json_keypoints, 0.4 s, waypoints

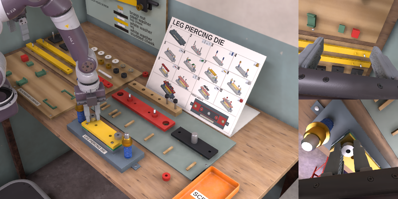R 308 -338 67, 0 0 -100, 87 -50 0, 23. L 371 216 157, 1 0 -100, 0 100 0, 94. Base. Camera -284 -1207 934, 56 56 -61, 71 -71 0
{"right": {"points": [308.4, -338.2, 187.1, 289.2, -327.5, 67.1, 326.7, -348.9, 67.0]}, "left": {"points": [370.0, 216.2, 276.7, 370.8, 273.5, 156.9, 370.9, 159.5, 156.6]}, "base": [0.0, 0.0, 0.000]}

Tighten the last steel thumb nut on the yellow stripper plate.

{"right": {"points": [308.6, -337.7, 187.0, 306.0, -327.8, 67.1, 309.7, -347.4, 67.0]}, "left": {"points": [370.0, 216.5, 276.6, 370.8, 273.7, 156.7, 370.9, 159.7, 156.6]}}
